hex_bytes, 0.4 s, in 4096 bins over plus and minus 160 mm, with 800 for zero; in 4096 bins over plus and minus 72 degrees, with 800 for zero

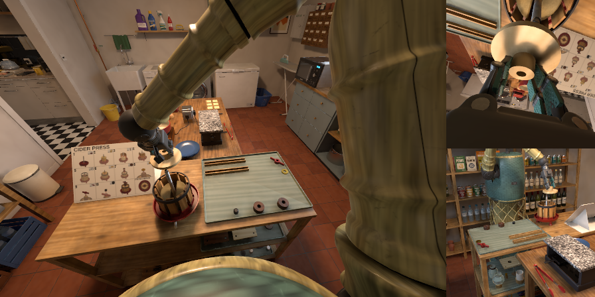R -242 398 463, -8 84 54, -99 0 -15, 42. Base. Head -8 40. Camera 739, 0 64 77, 100 0 0

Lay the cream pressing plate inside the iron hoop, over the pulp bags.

A357EE70780D8017F6B50800800800800800
